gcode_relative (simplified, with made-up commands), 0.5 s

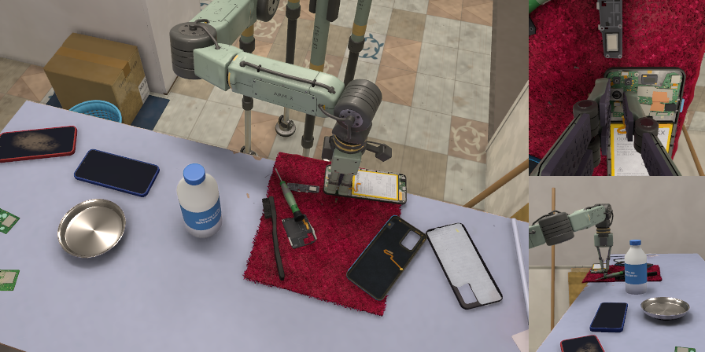R 501 476 37, 0 0 -100, -86 -51 0, 12. Camera 1045 717 886, -44 -36 -82, -64 76 1

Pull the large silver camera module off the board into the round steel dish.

G91 G1 X2.0 Y-6.0 Z15.6 A2.7 B-1.7 C0.0 S10.2
